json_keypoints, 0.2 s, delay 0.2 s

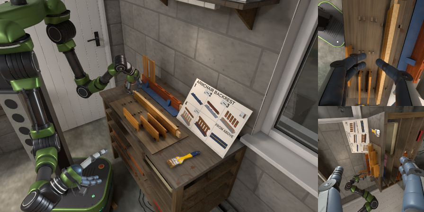R 403 -459 218, 65 67 -35, -29 -21 -93, 126, tips 0 -75 146, 12 74 147, -12 74 147. L 479 177 179, 2 7 -100, 83 55 6, 21, tips 0 19 145, 12 -19 147, -12 -18 147. Base. Camera 640 -993 901, 0 81 -59, 100 0 0
{"right": {"points": [324.8, -540.3, 260.2, 423.9, -444.1, 286.0, 381.2, -474.6, 149.6], "thumb": [0.0, -74.9, 145.6], "index": [11.5, 73.7, 146.7], "middle": [-11.5, 73.7, 146.7]}, "left": {"points": [477.0, 168.6, 298.5, 496.3, 188.6, 180.0, 462.2, 166.2, 177.7], "thumb": [0.0, 19.5, 145.0], "index": [11.5, -18.7, 146.6], "middle": [-11.5, -18.3, 146.8]}, "base": [0.0, 0.0, 0.000]}

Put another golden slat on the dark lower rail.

{"right": {"points": [324.5, -540.2, 260.3, 423.6, -444.0, 286.1, 381.0, -474.4, 149.8], "thumb": [0.0, -74.8, 145.6], "index": [11.5, 73.6, 146.8], "middle": [-11.5, 73.6, 146.8]}, "left": {"points": [420.5, 145.7, 284.1, 463.6, 131.8, 171.1, 429.7, 109.2, 168.4], "index": [11.5, -18.8, 146.6], "middle": [-11.5, -18.4, 146.7]}}
